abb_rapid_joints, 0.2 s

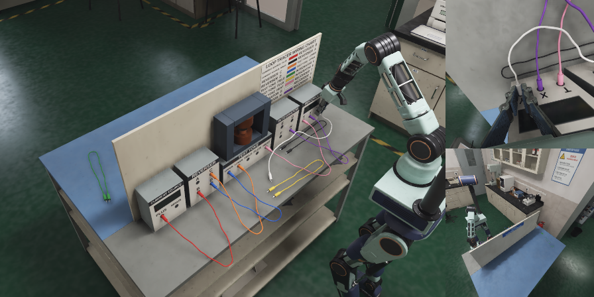R joints 6 46 -23 100 50 29 -62, 573 -209 905, 28 -1 -96, 4 100 0, 11. Torso joints 422. Base. Camera -155 1162 2096, 51 -49 -70, -69 -72 0
MoveAbsJ [6.5,45.9,-23.4,100.3,50.0,29.1,-61.7], vmax, fine, tool0;
g_MoveTo 11.1;
Set_torso [421.8];
Set_base [0.0,0.0,0.0];

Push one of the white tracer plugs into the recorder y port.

MoveAbsJ [6.5,45.9,-23.4,100.4,50.0,29.1,-61.7], vmax, fine, tool0;
g_MoveTo 0.0;
Set_base [0.2,0.0,0.0];
